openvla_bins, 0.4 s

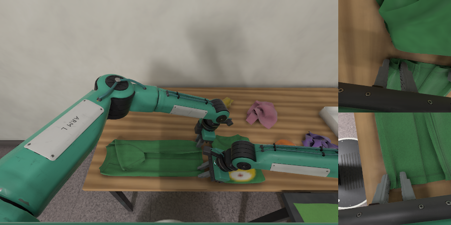R 131 242 655, -49 52 70, 4 -79 61, 21. L 136 139 747, -21 69 69, 1 71 -71, 21. Base. Head 0 49. Camera 1430, 0 -66 -75

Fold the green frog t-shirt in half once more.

128 126 130 134 129 131 28 128 130 126 121 127 127 29 128 128 128 128 128
